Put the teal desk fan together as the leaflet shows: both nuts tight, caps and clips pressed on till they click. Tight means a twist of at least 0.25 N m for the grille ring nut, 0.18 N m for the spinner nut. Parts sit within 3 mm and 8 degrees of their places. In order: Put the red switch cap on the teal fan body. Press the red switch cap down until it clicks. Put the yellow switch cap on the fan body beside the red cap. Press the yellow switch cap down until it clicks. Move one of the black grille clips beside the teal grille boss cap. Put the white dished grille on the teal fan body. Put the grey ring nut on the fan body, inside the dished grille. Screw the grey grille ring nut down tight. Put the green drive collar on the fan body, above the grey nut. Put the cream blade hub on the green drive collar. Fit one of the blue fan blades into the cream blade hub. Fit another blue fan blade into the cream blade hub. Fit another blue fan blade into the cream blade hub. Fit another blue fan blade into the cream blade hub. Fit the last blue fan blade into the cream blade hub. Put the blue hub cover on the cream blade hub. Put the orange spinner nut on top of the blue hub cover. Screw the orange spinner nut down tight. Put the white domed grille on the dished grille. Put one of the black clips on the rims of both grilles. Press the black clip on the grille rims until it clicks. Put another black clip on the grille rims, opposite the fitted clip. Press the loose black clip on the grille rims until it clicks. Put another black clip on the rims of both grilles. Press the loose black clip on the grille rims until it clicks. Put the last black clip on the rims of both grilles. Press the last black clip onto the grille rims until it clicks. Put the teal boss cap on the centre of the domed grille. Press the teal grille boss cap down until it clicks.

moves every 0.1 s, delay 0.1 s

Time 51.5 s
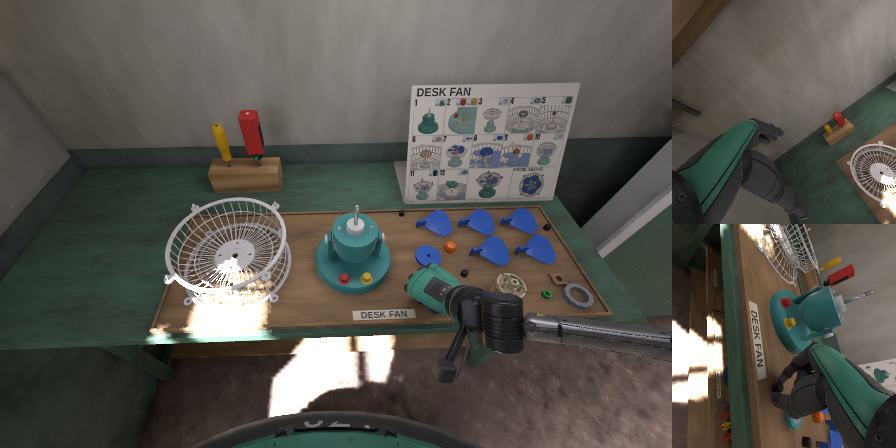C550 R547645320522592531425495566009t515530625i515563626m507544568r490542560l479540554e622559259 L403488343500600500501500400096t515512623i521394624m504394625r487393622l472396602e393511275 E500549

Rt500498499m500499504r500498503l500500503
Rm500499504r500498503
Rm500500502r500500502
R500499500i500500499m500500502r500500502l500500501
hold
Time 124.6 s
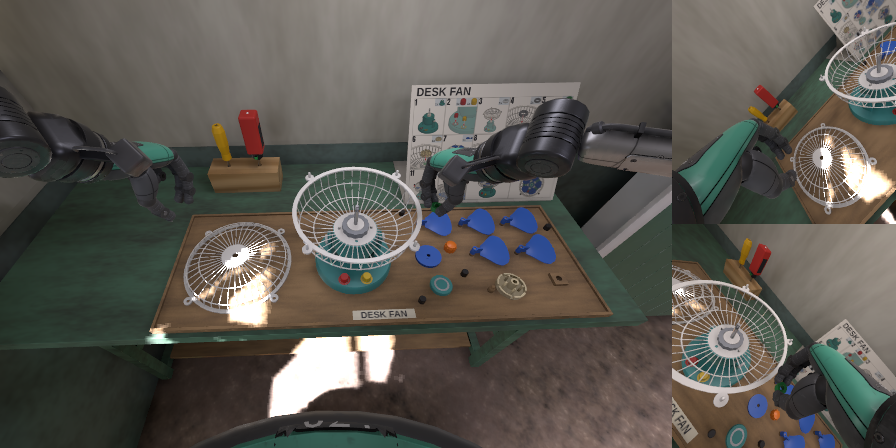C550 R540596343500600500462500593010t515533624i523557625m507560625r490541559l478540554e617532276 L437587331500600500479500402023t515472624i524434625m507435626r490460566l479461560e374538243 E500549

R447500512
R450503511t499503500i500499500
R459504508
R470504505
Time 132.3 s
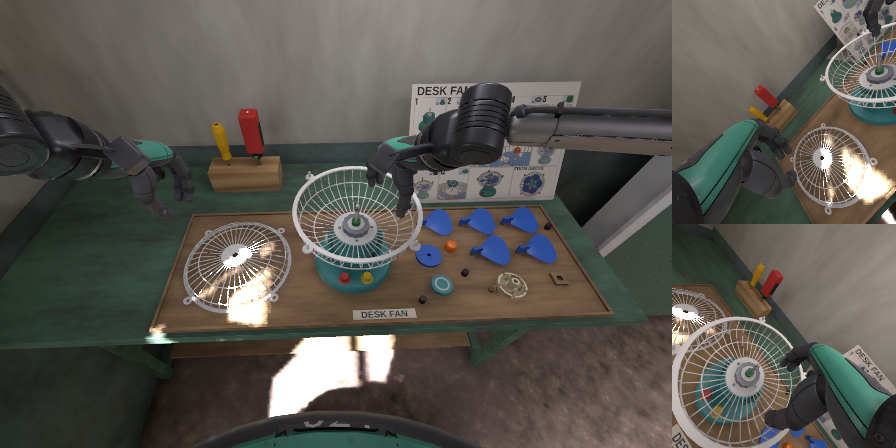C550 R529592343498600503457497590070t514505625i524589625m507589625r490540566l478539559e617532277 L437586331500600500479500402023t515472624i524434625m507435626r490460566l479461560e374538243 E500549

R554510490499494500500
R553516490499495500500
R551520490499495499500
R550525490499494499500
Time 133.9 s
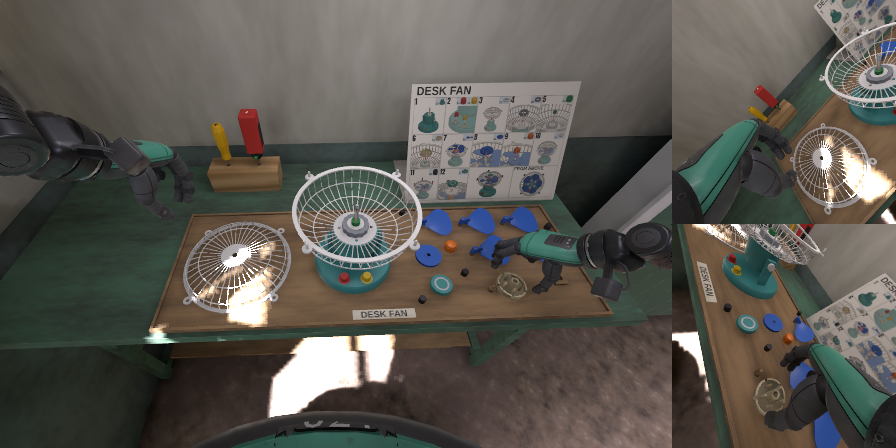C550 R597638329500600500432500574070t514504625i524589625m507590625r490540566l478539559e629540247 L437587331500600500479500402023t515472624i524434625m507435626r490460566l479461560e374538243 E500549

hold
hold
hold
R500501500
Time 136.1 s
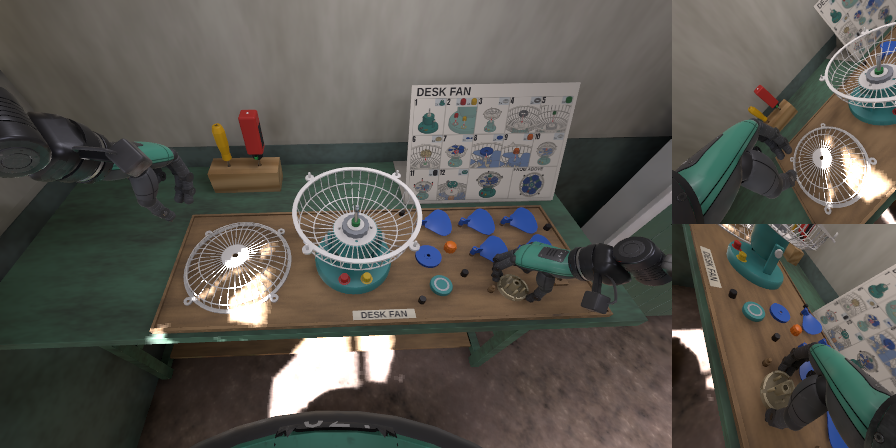C550 R598645329500600500432500573056t515507625i524578625m507579625r490540566l478539559e628543251 L437587331500600500479500402023t515472624i524434625m507435626r490460566l479461560e374538243 E500549

Rt500508500i500498500m500498500l501500497
Rr500500497
Rm499497499r500500497l500500498
Ri499497500l500501498
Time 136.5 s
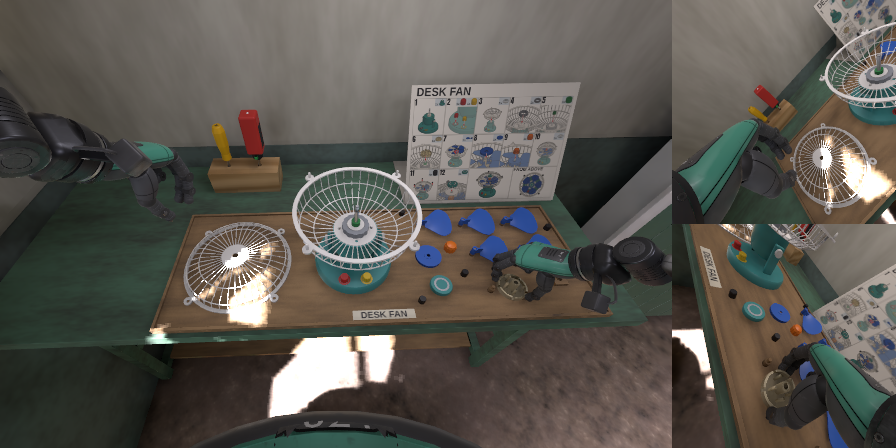C550 R598645329500600500432500573055t515510625i524579626m507580626r490540562l479539556e628543251 L437587331500600500479500402023t515472624i524434625m507435626r490460566l479461560e374538243 E500549

R500498500
R499489500500501500500r500501498l500501498
R498477500500502500500
R494464502500505500500
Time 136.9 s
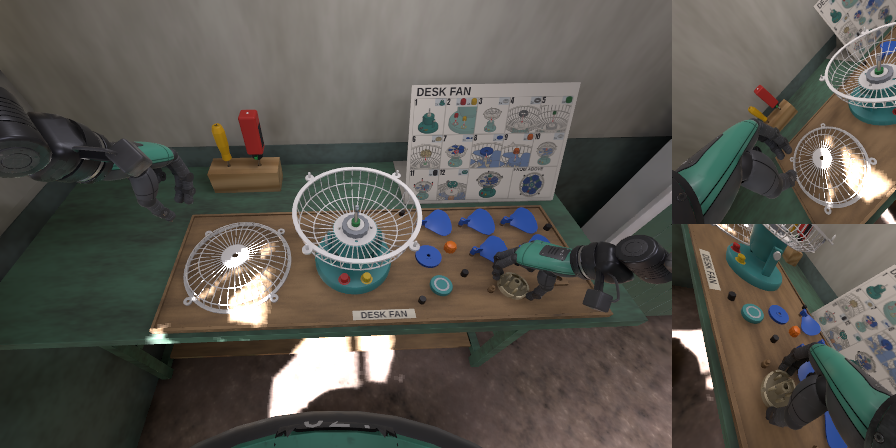C550 R597641329500600500433500574055t515510625i523579626m506580625r490541560l478540554e629541249 L437587331500600500479500402023t515472624i524434625m507435626r490460566l479461560e374538243 E500549

R487456505500507500500
R479453508500508500500
R473454509500509500500
R469457511499510500500
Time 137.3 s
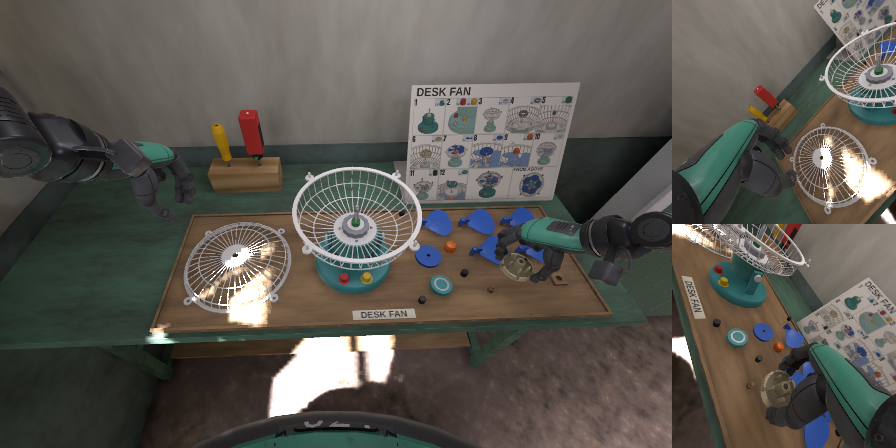C549 R589623332500600500441500581055t515510625i523579626m506580625r490541559l478540553e630538243 L437587331500600500479500402023t515472624i524434625m507435626r490460566l479461560e374538243 E500549

R466460512500510500500
R462463513500509500500
R459466513500509500500
R456469513500509500500e496494528
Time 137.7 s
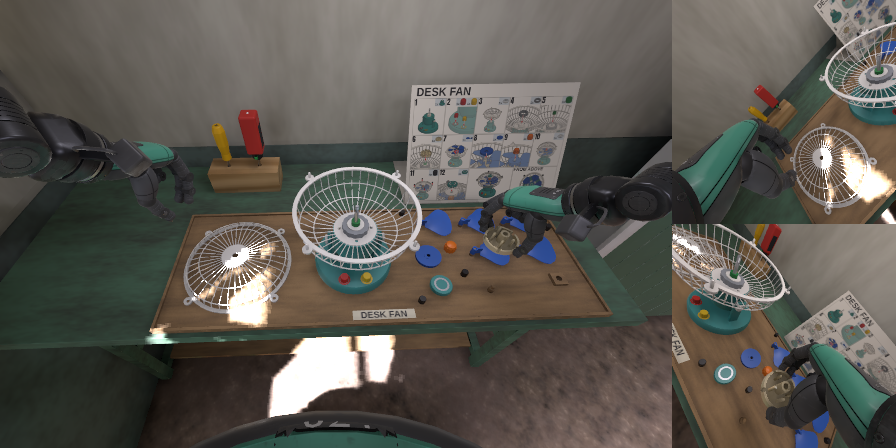C550 R574607337500600500452500588055t515510625i523579626m506580625r490541559l479540553e629537247 L437587331500600500479500402023t515472624i524434625m507435626r490460566l479461560e374538243 E500549

R454473513500509500500e492491535
R452476514500509500500
R450481514500509500500
R449485514500509500500
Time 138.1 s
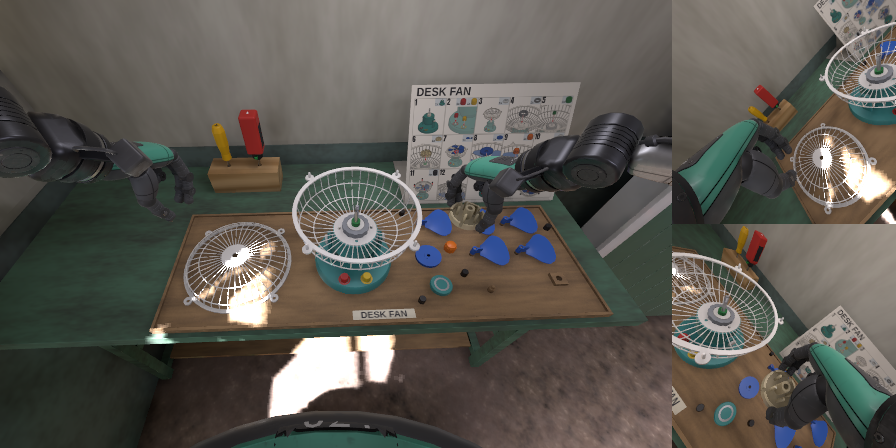C550 R555597342500600500463500593055t515510625i523579626m506580625r490541559l479540553e625533263 L437587331500600500479500402023t515472624i524434625m507435626r490460566l479461560e374538243 E500549

R448490513500509501500
R447494513500509501500e471493547
R447497513501509500500e465494547
R448501513501509500500e460497545
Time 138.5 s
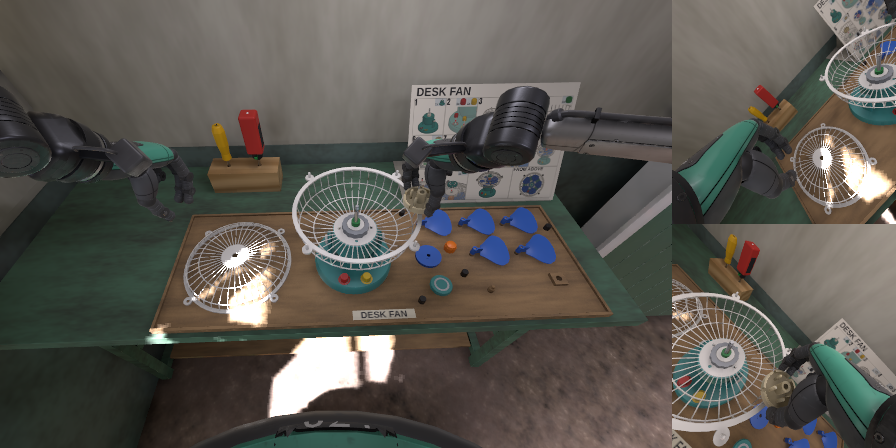C550 R533595347500600500475500597055t515510625i523579626m506580625r490541559l479540553e612531282 L437587331500600500479500402023t515472624i524434625m507435626r490460566l479461560e374538243 E500549

R451503512500508500500e460501539
R461504509500507500500e465503530
R472504506501505500500e474503520
R485503503e486501510
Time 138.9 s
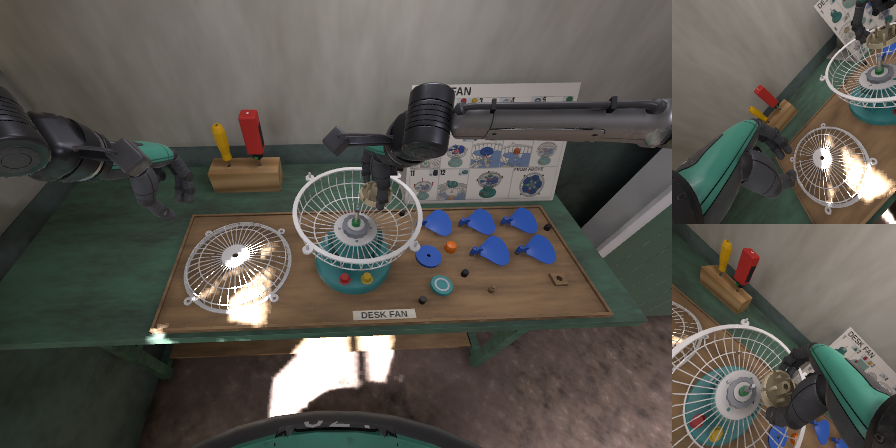C550 R517596351500600500485501599055t515510625i523579626m506580625r490541559l479540553e598531294 L437587331500600500479500402023t515472624i524434625m507435626r490460566l479461560e375538243 E500549

Rt499506500m501497500r500501500
hold
hold
hold
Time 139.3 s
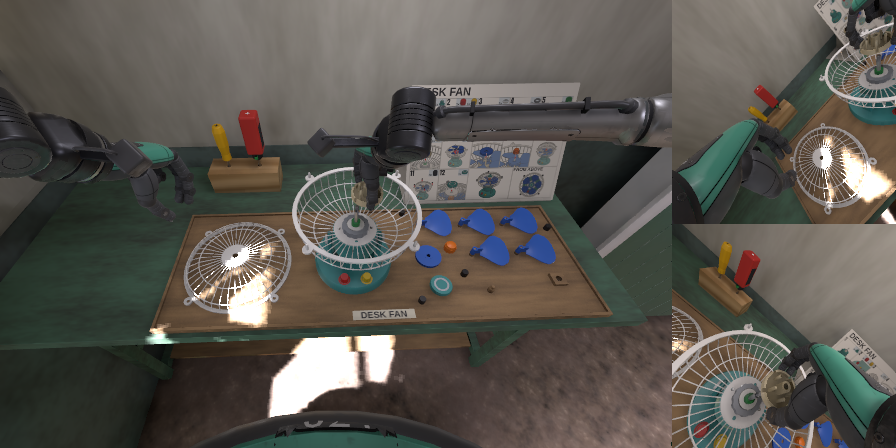C549 R515597351500600500486500599055t514510625i523579626m507580626r490542559l479540553e597532296 L437587331500600500479500402023t515472624i524434625m507435626r490460566l479461560e374538243 E500549

hold
R499500499
R498500497
R496500496500501501500
R496500496t501506499
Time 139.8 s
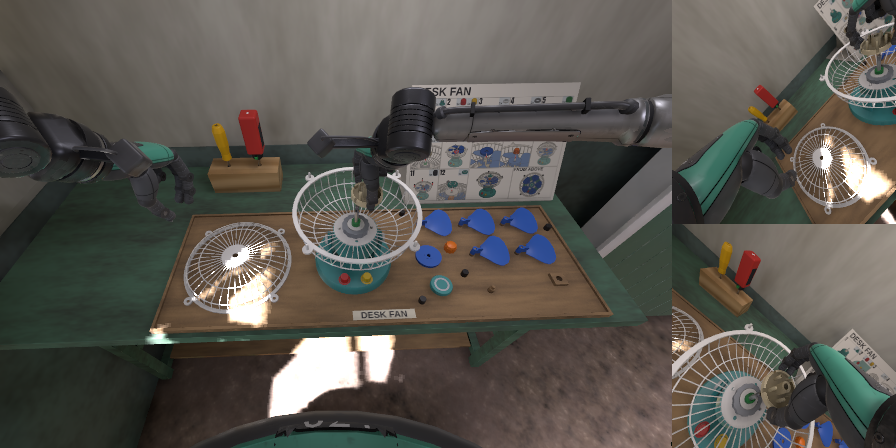C550 R515597351500600500486500599055t514510625i523579626m507580626r490542559l479540553e596532296 L437587331500600500479500402023t515472624i524434625m507435626r490460566l479461560e374538243 E500549

R496500496
R496501495
R495501495
R495501496
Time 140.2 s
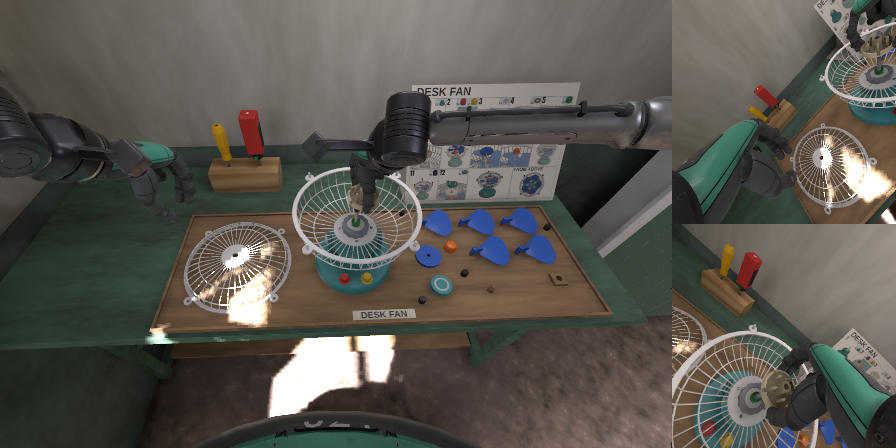C550 R513597349499600500487500599055t515510624i523579626m507580626r490542559l479540553e596532296 L437587331500600500479500402023t515472624i524434625m507435626r490460566l479461560e374538243 E500549

R496500496
R496500495
R497502496500501500500
R498504498
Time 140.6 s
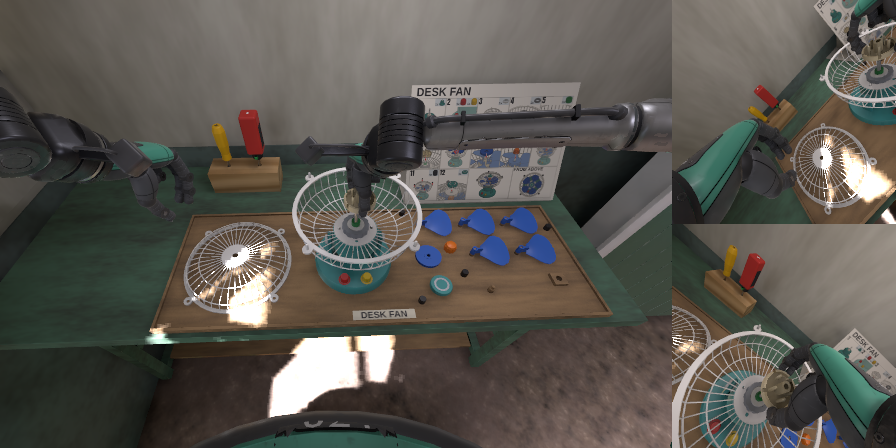C550 R511597347499600500487500599055t515510624i523579626m507580626r490542559l479540553e595532297 L437587331500600500479500402023t515472624i524434625m507435626r490460566l479461560e374538243 E500549

R499505499
R499505499
R499506499
R499506499
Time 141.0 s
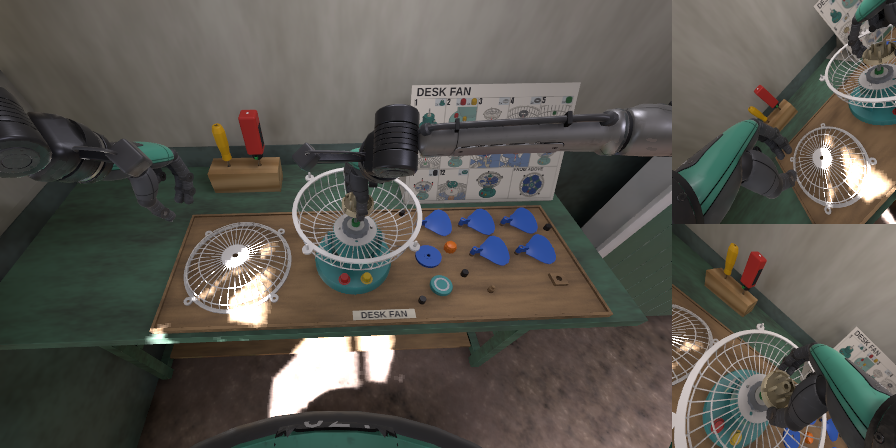C550 R511600347499600500487500599055t515510624i523579626m507580626r490542559l479540553e594534297 L437587331500600500479500402023t515472624i524434625m507435626r490460566l479461560e374538243 E500549

R500506499t502506500
R500506500
R500506500
R500505500
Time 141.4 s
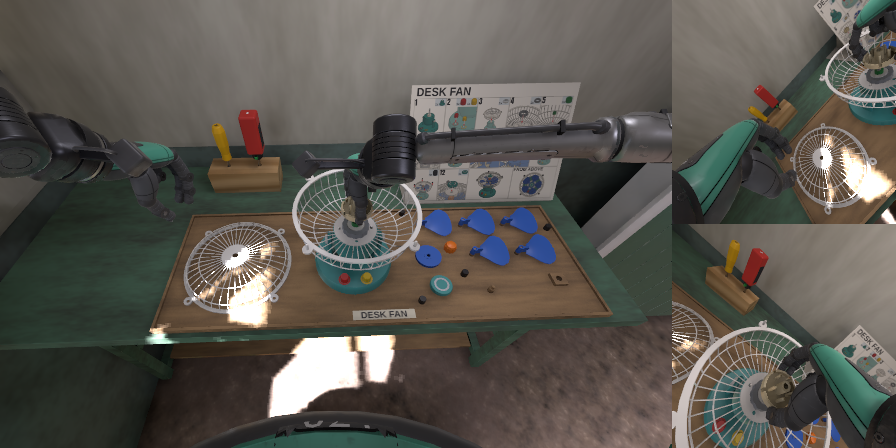C550 R510602347499600500487500599055t516510624i523579626m507580626r490542559l479540553e594535297 L437587331500600500479500402023t515472624i524434625m507435626r490460566l479461560e374538243 E500549

R500505500
R500506500
R500506499
R500506499
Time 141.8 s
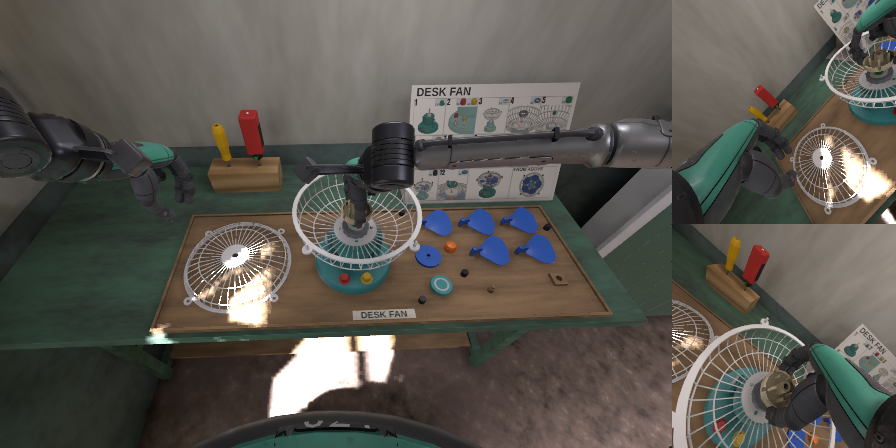C550 R511605347499600500487500599055t516510624i523579626m507580626r490542559l479540553e594536297 L437587331500600500479500402023t515472624i524434625m507435626r490460566l479461560e374538243 E500549

R500506500t499506500m499497499
R499506500
R499505500
R500505500e498500501
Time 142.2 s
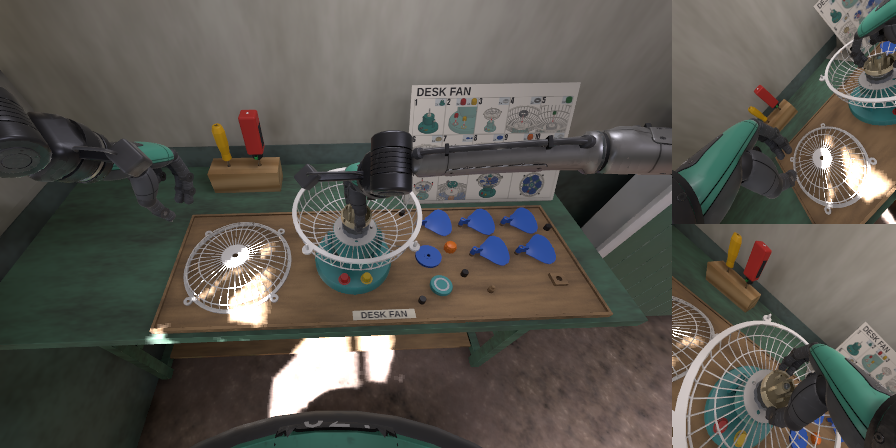C550 R510607347499600500487500599055t515510624i523579626m506580625r490542559l479540553e593538298 L437587331500600500479500402023t515472624i524434625m507435626r490460566l479461560e374538243 E500549

R500506500e501499500
R500504500
hold
hold
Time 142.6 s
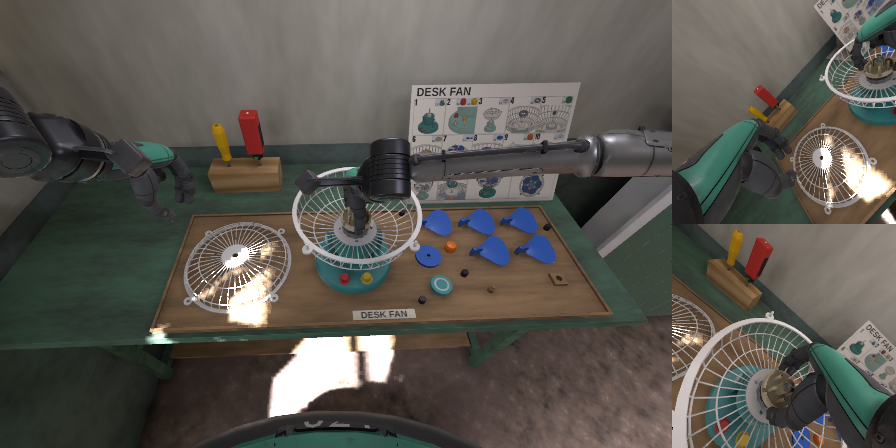C550 R510609347499600500487500599055t515510624i523579626m506580625r490542559l479540553e593538298 L437587331500600500479500402023t515472624i524434625m507435626r490460566l479461560e374538243 E500549

Rt501505500
Rt500502500i500499500m500499500
Rt500499500i500501500m500501500
Rt500499500
Rt500498500i500502500m500502500
Rt500498500i500503500m500502500
Rt500496500i500504500m500504500
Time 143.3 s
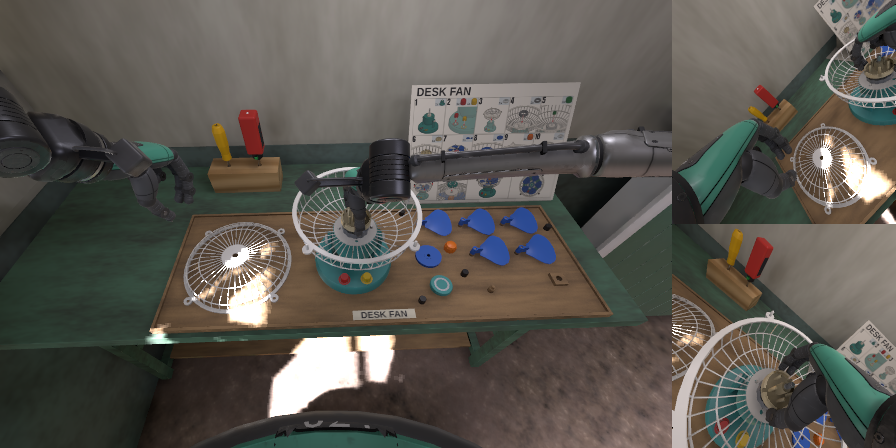C550 R510609347499600500487500599059t515508624i523581626m506582625r490542559l479540553e593538298 L437587331500600500479500402023t515472624i524434625m507435626r490460566l479461560e374538243 E500549

Rt500497500i500507500m500506500r500500502l500500502
Rt500499500i500505500r500500503l500500503
Rr500501503l500500503
Rr500500502l500500503
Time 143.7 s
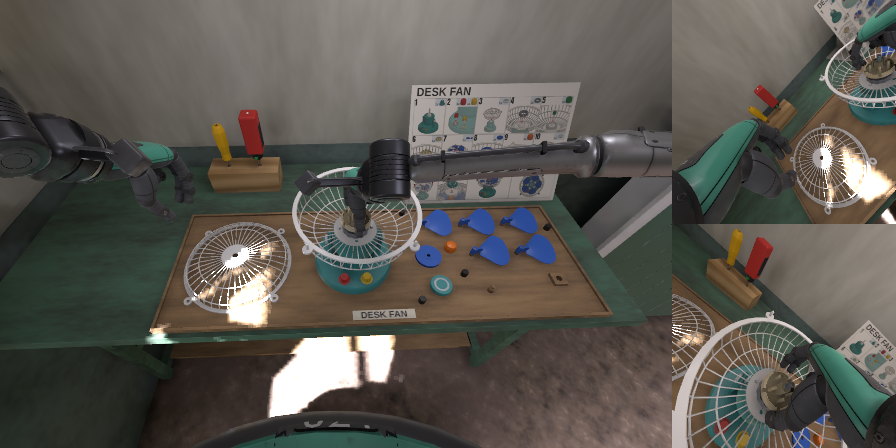C550 R510609347499600500487500599067t514505624i523587626m506588625r490542562l478540556e593538298 L437587331500600500479500402023t515472624i524434625m507435626r490460566l479461560e374538243 E500549

Rr500500502
R500499500
R500491500r500500502
R500478500r500499501l500499501
R500469500r500499501
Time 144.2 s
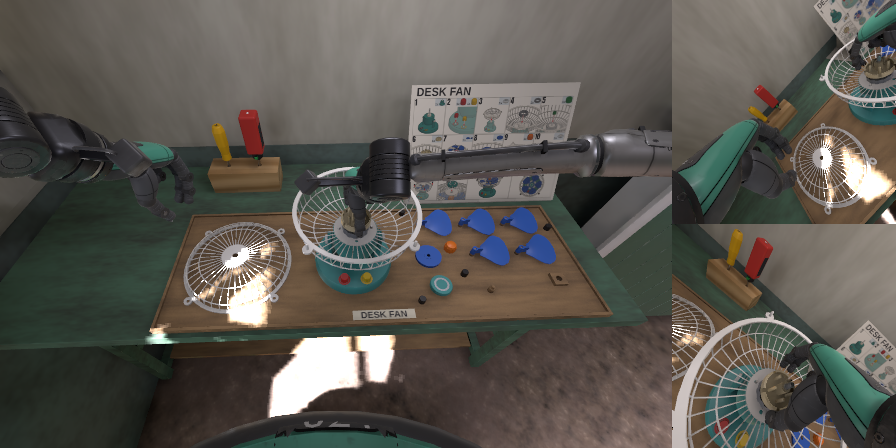C550 R510607347499600500487500599067t514506624i523587626m506588625r490542564l478540558e593536297 L437587331500600500479500402023t515472624i524434625m507435626r490460566l479461560e374538243 E500549

R500466500r500499501
R500475499l501500501e503487498
R500488499r500499501e501492499
hold
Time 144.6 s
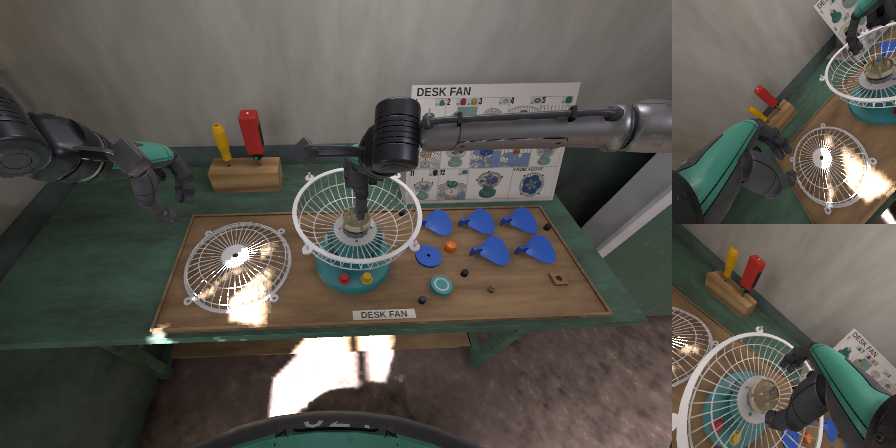C549 R510596347499600501487499599067t514506624i523587626m506588625r490541565l478539559e595532297 L437587331500600500479500402023t515472624i524434625m507435626r490460566l479461560e374538243 E500549

hold
hold
hold
R500499500i500501500
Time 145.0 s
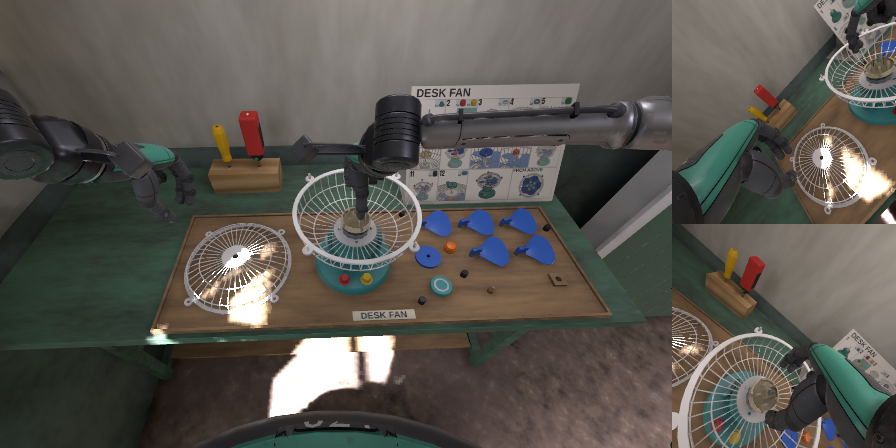C549 R510596347499600500487500599067t514506624i523588626m506588625r490540566l479539560e594532297 L437587331500600500479500402023t515472624i524434625m507435626r490460566l479461560e374538243 E500549

Rt501497500i499504500m500492498
Rt500492500i496510500m499476488
Rt501486500i494514499m499460466
Rt500485499i493513498m500467458
Rm501482464
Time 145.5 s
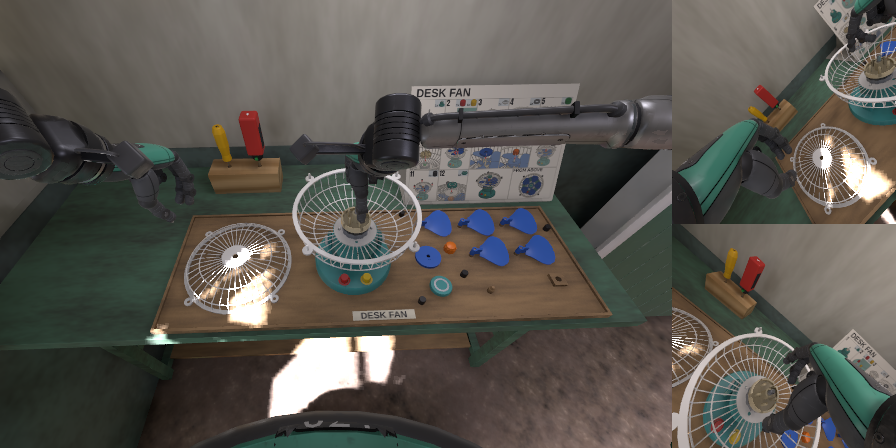C549 R510596347499600500487500599069t515492624i518603625m505549594r490540566l479539560e594532297 L437587331500600500479500402023t515472624i524434625m507435626r490460566l479461560e374538243 E500549

hold
Rm501499492
Rm500499497
R504500501t500508501i500497501
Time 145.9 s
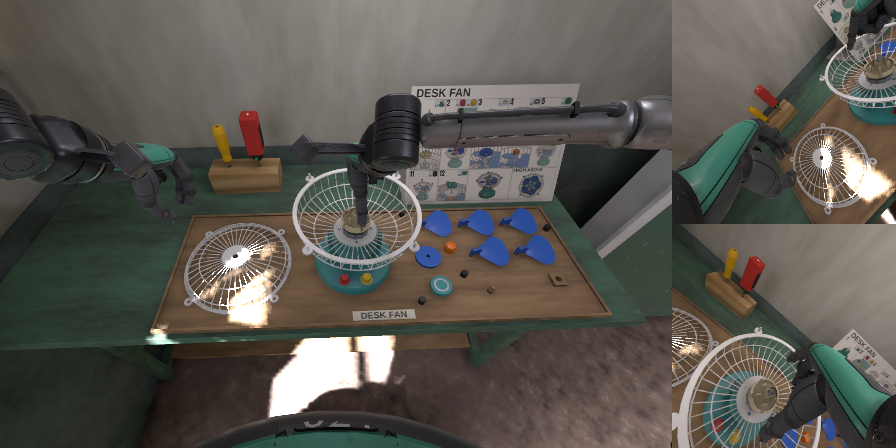C549 R510596347499600500487500599072t515488623i515605624m506544575r490540566l479539560e594532297 L437587331500600500479500402023t515472624i524434625m507435626r490460566l479461560e374538243 E500549

R516499502t500514501i500491501
R530499503500501500500t500515501i500489501
R544499505t500513500i500488500
R552500506500502500500t500513500i500488500e534500472
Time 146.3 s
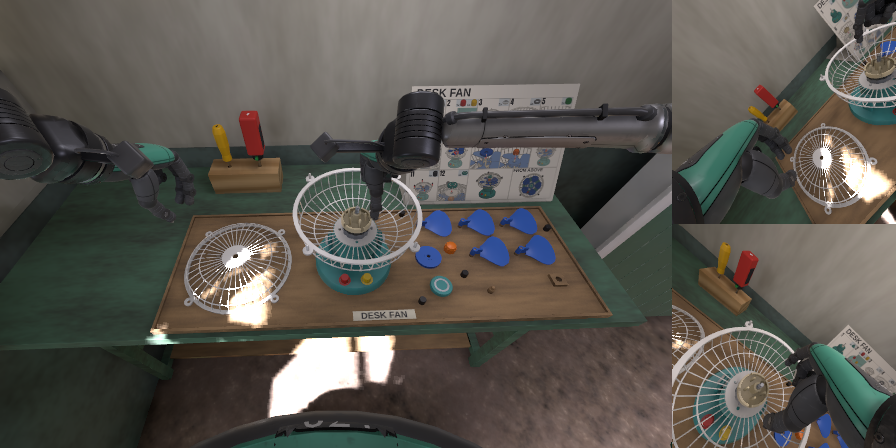C549 R521596348499600501488499599049t515504624i515593625m506543574r490540566l479539560e603532291 L437588331500600500479500402023t515472624i524434625m507435626r490460566l479461560e375538243 E500549

R556502507500502500500t500514500i500487500e534499468
R555505508500502500500t500514500i500487500e529501469
R555506511500502500500t500511500i500488500
R554512511499502500500t500509500i500488500
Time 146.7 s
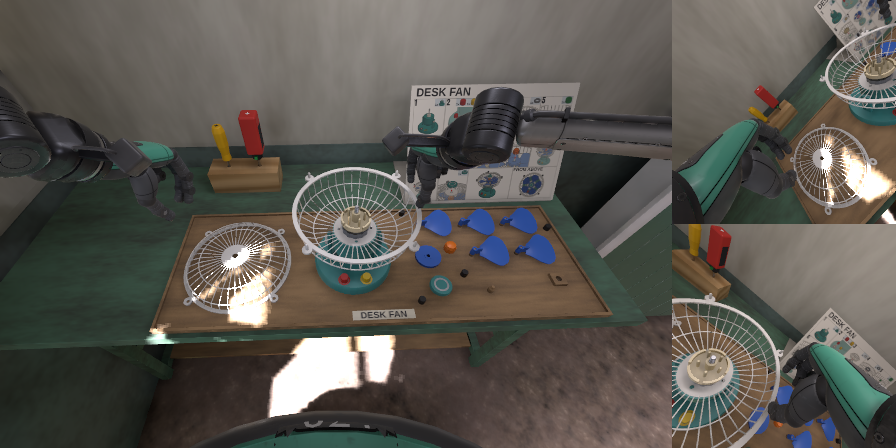C550 R544597352499600501491499600025t515520624i515577625m506543574r490540566l479539560e615532279 L437587331500600500479500402023t515472624i524434625m507435626r490460566l479461560e374538243 E500549

R553515512499502500500t500508500i500488500
R551518513500502500500t500509500i500489500
R550521514500502499500t500504499i500494499
R549524515500502499500t500499500i500499500e505504491
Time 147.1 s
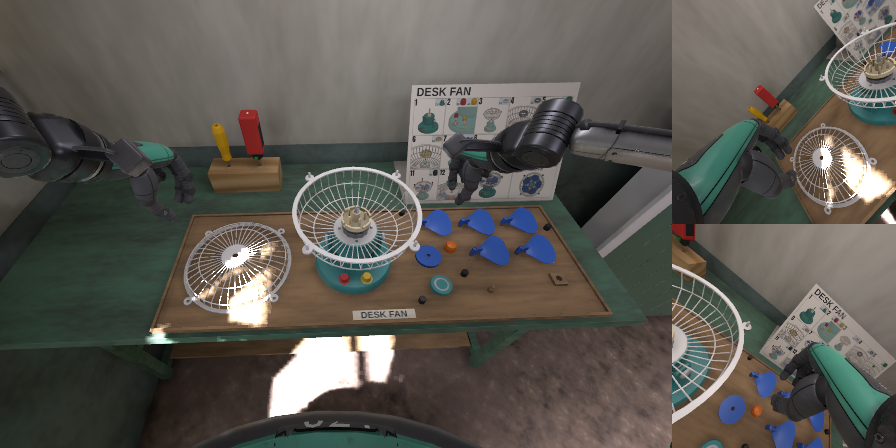C550 R565604357499600500494500600009t515529624i515564625m506543574r490540566l479539560e621535270 L437587331500600500479500402023t515472624i524434625m507435626r490460566l479461560e374538243 E500549

R547526515500502500500t500502500i500498500
R545527516500502500500t501512497i502488497m500500499r500500499l500500499
R545529516500502500500t500499500i499500500l500499500
R544530517501502500500t500501500i500499500m500501500r499500500
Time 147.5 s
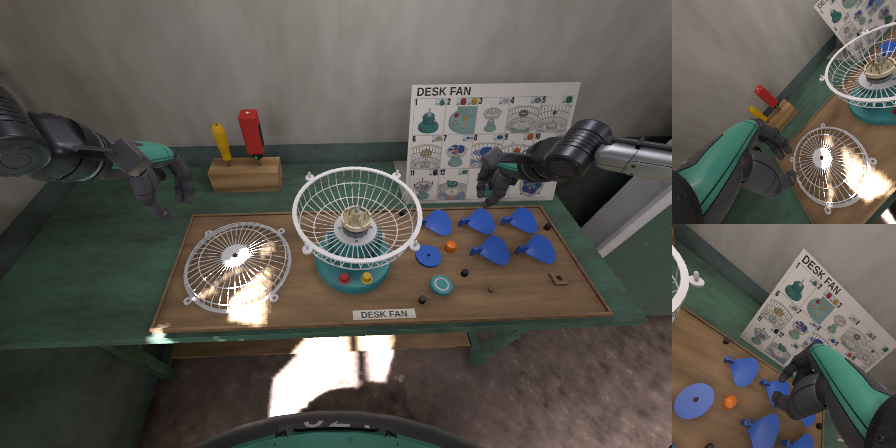C550 R584615364499600499496501600000t516535623i517557624m506543573r490540565l479539559e622538269 L437587331500600500479500402023t515472624i524434625m507435626r490460566l479461560e374538243 E500549

R544531517501502500500t501509498i501492498m500500499r500501499l500500499
R543532516500502500500t500500501i500502501m500500501r500500501l500501500
R541531516500502500500i499504501e490509515
R538527515501502499500l500500501
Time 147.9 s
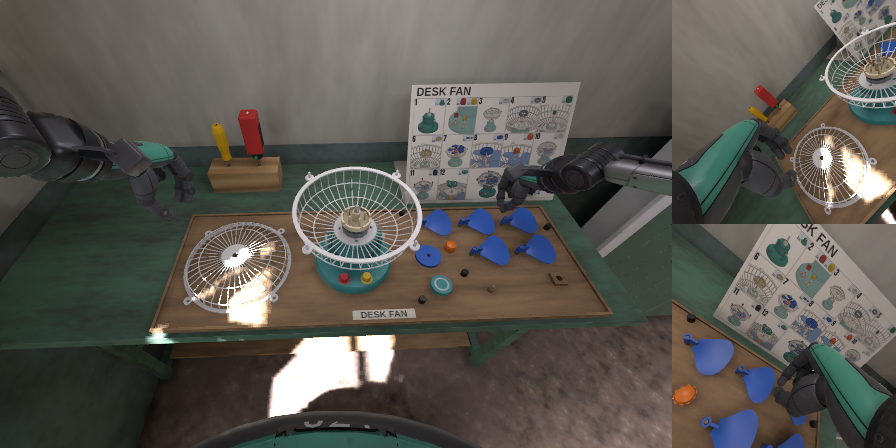C550 R602628371499600499499501600002t515534624i516560625m506543574r490540566l479539559e619542273 L437587331500600500479500402023t515472624i524434625m507435626r490460566l479461560e374538243 E500549

R531520513501502499500
R522515508
R511507504
hold
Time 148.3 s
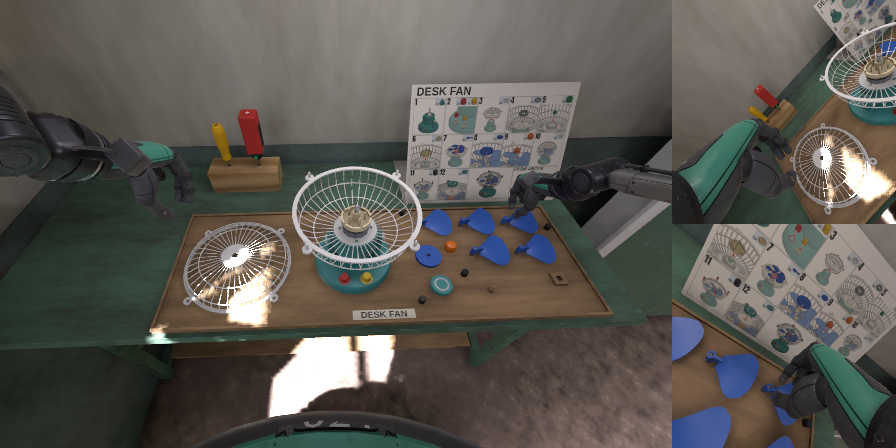C550 R611635374500600500501500600006t515532625i515562625m506544574r490540566l478539560e615546277 L437587331500600500479500402023t515472624i524434625m507435626r490460566l479461560e374538243 E500549

R500499501
hold
hold
R500507500
R499513500500501500500t500504500i500498500
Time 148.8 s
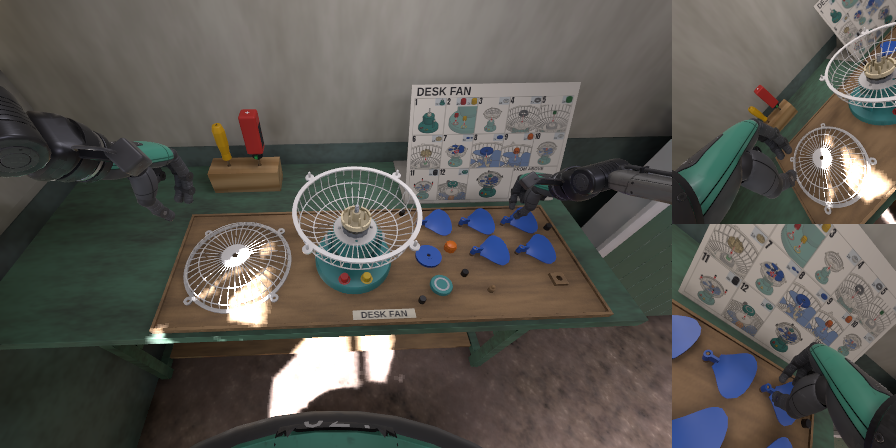C550 R611635375500600500501500600006t515532625i515562625m506544574r490540566l478539560e615546277 L437587331500600500479500402023t515472624i524434625m507435626r490460566l479461560e374538243 E500549

R499516500t500506500i500496500
R499514500t500506500i501496500
R500509500t500505500i501495500
Rt500505500i501495500
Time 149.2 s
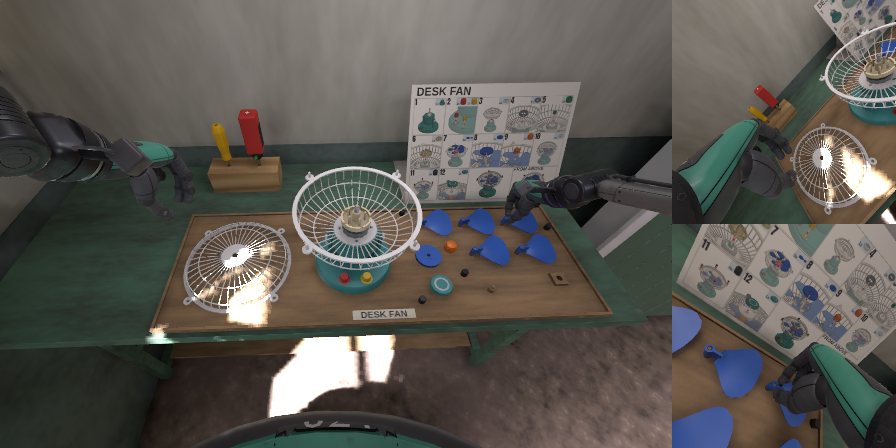C550 R611641375500600500502500600000t515538625i516558625m506544574r490540566l478539560e613549279 L437587331500600500479500402023t515472624i524434625m507435626r490460566l479461560e374538243 E500549

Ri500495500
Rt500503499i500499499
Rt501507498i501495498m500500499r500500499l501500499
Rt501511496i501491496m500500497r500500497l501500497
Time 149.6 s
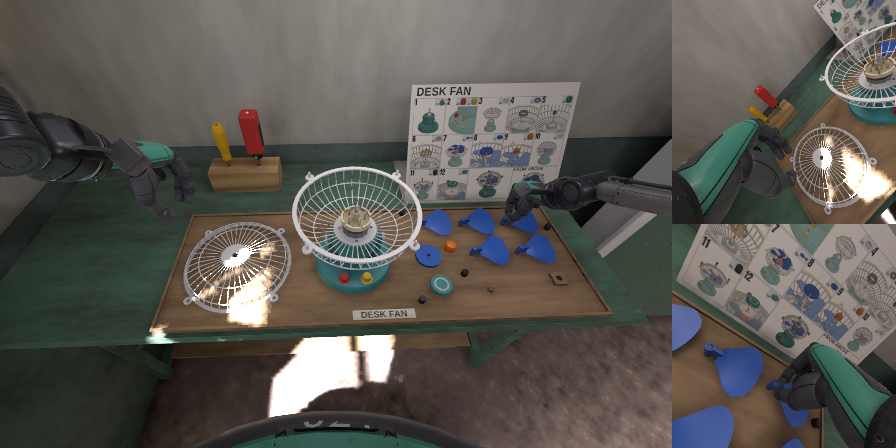C550 R611641375500600500502500600000t515539625i516556625m506544574r490540566l479539560e613549279 L437587331500600500479500402023t515472624i524434625m507435626r490460566l479461560e374538243 E500549

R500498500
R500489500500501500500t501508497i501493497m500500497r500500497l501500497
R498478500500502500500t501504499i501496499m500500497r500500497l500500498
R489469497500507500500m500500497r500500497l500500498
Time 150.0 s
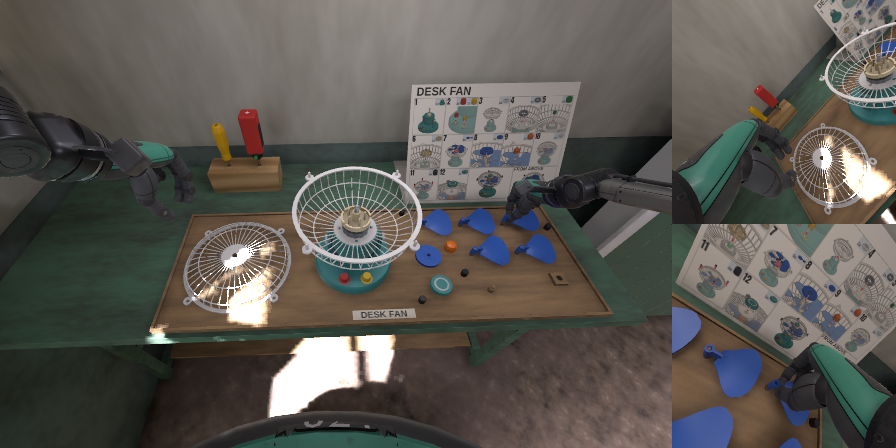C550 R611637375500600500503500600000t514540624i516555625m506544570r490540562l479539556e615547278 L437587331500600500479500402023t515472624i524434625m507435626r490460566l479461560e374538243 E500549

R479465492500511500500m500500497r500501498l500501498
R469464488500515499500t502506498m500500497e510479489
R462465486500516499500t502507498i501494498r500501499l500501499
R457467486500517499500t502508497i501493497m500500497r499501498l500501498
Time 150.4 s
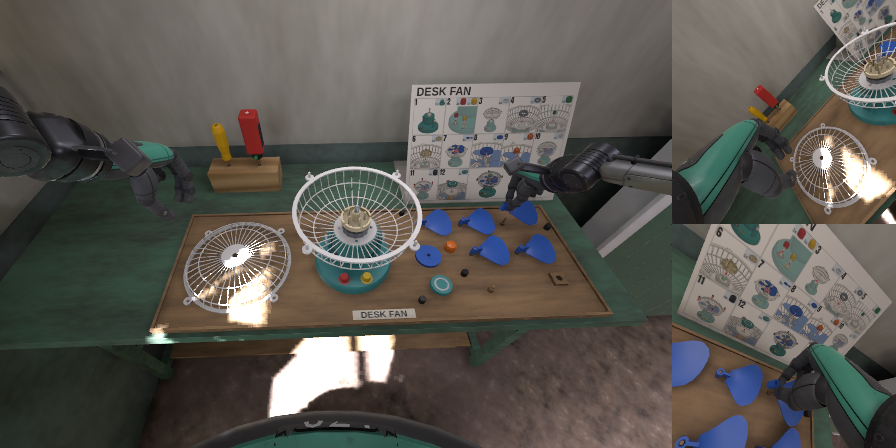C550 R600623371501600500521499598000t515541624i517556625m506544567r491540560l479540554e619539273 L437587331500600500479500402023t515472624i524434625m507435626r490460566l479461560e374538243 E500549

R456469486499517499500t501509497i501491497
R455470485499517499500t501510496m500501497r500501498l500501498
R455472485499517500500t501511496i501490496r500501498e491490514
R454473484499517500500t502511496e486489520
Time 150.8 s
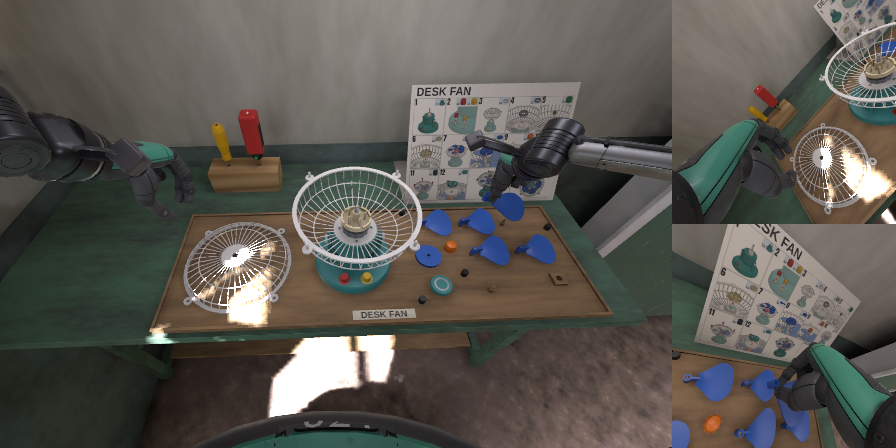C550 R582611364501600500544499590000t515541624i516555625m506545564r490542558l478542552e617536276 L437587331500600500479500402023t515472624i524434625m507435626r490460566l479461560e374538243 E500549

R453474484499517499500m500500499r500501498l500500499
R452475484499517499500
R452476483498517499500
R451478483498516500500e471493529
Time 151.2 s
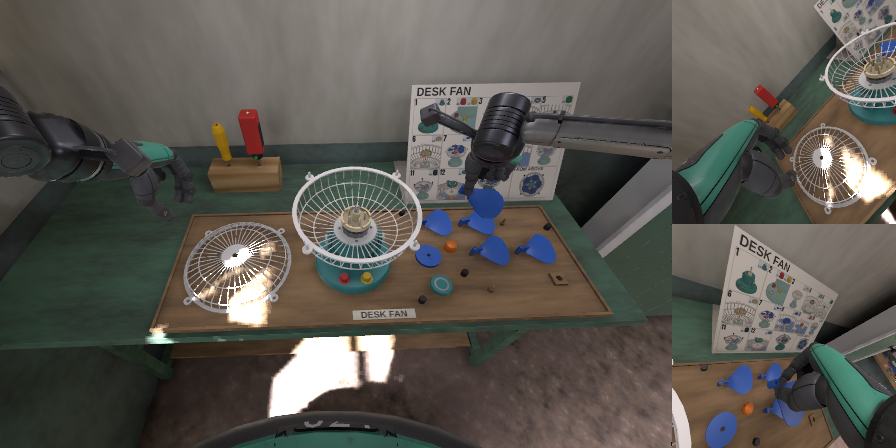C550 R563600358502600500564499577000t515541624i516555625m506545563r490542556l478542551e610533285 L437587331500600500479500402023t515472624i524434625m507435626r490460566l479461560e374538243 E500549

R450481482498516500500e466492530
R449484482498517500500e462495530
R448486481498517499500e458497529
R447492480498517499500e454494527
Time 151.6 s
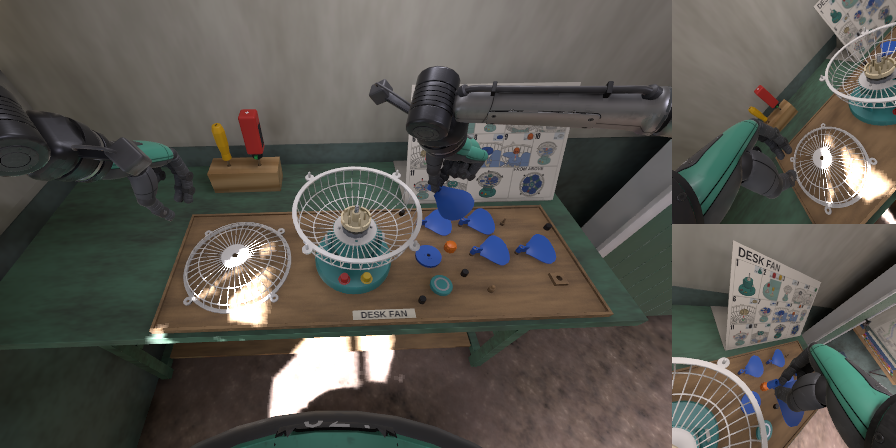C550 R543593351502600498580500559000t515541624i516555625m506545563r490542556l478542551e595530296 L437587331500600500479500402023t515472624i524434625m507435626r490460566l479461560e374538243 E500549

R447495480498516500500e449485524
R448499480499516500500e446479519 Le499498500
R451503480499516500500e445478514
R460509483499514500500e451488510
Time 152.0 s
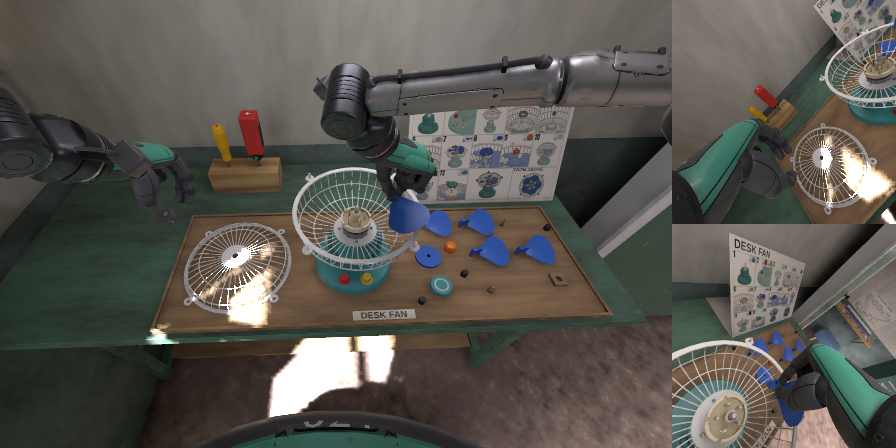C550 R522593342502600497592500540000t515541624i516555625m506545563r490542556l478542551e573523304 L437587331500600500479500402023t515472624i524434625m507435626r490460566l479461560e374537243 E500549

R470510488499511500500e465499506
R483514493499507500500e481508504
R494517497e491510503
R500510500t502509497i501492497r499501500
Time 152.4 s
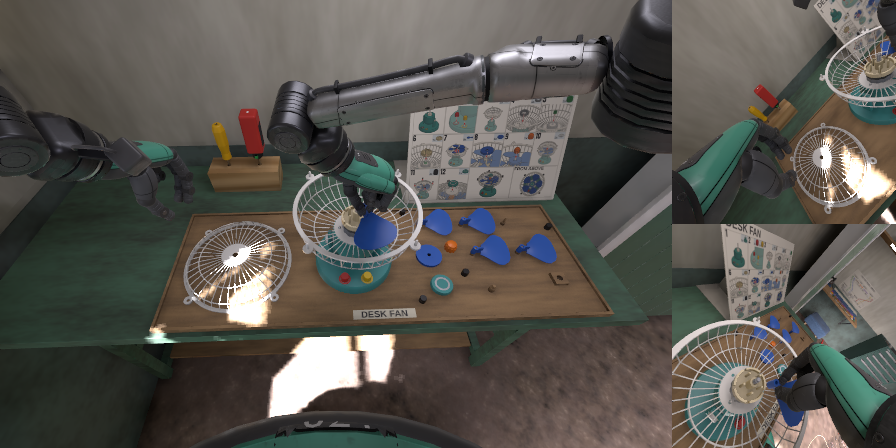C550 R513598339502600496596499529000t515541624i516555625m506545563r490542556l478542551e563525306 L437587331500600500479500402023t515472624i524434625m507435626r490460566l479461560e375537243 E500549

Rt502505499i501495499
Rt502504499i501496499m500500501r500500501l501500501
Rm500499502r500499502l501499502
Rm500499503r500499502
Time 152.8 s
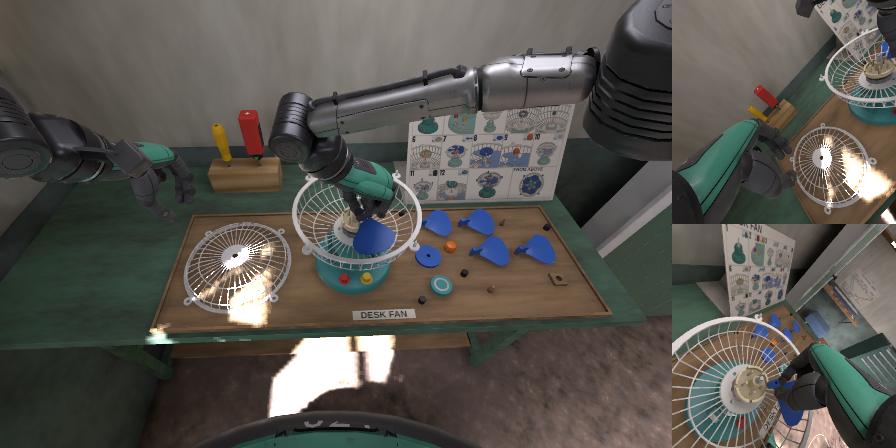C550 R513600339502600496596500529000t515540624i517556625m506545564r490542557l479541552e563525306 L437587331500600500479500402023t515472624i524434625m507435626r490460566l479461560e374538243 E500549

R500500500r500499502l500499502
R499501501498500499500
R498502503495499496500
R496503504493499493500
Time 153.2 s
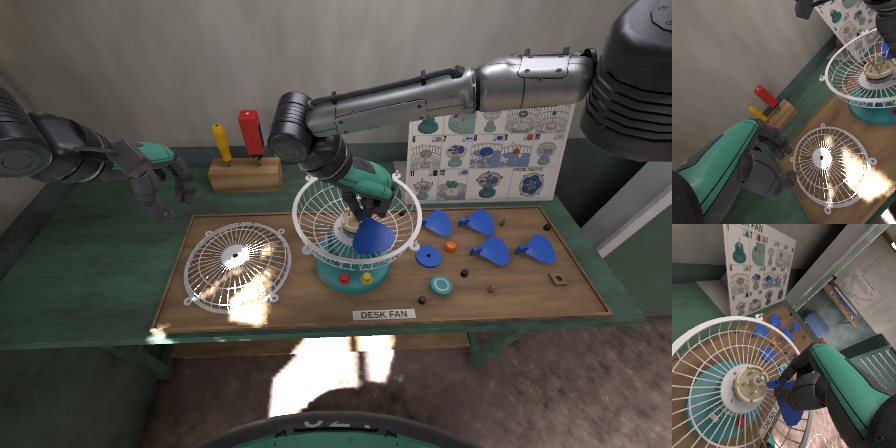C550 R513600339504600493595499530000t515540624i517556625m506544566r490541559l478540554e561526306 L437587331500600500479500402023t515472624i524434625m507435626r490460566l479461560e374538243 E500549

R497504504494499494500
R498505502
R500506500499500499500
R501506499
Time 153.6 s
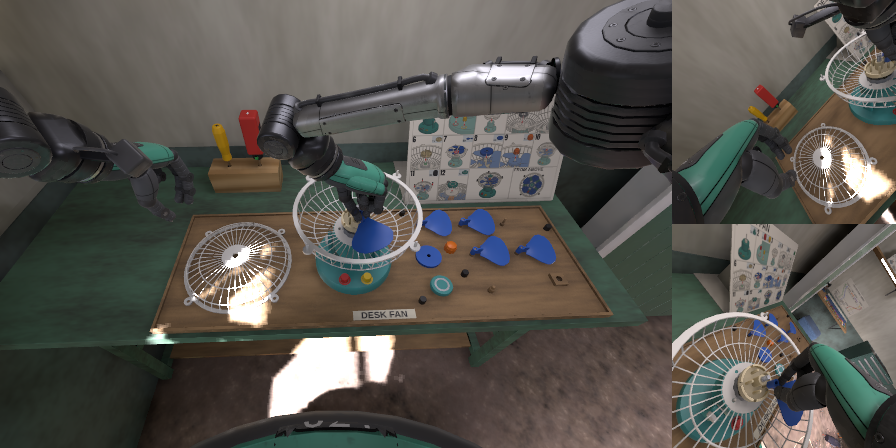C550 R513602340510599487595495531000t515540624i517555625m506544566r490541559l478540554e557528307 L437587331500600500479500402023t515472624i524434625m507435626r490460566l479461560e375538243 E500549

R501506500t501505498m500500501
R500498501t501506498i500494498
R499497501t502506498m500500499r500501499l501501499
hold
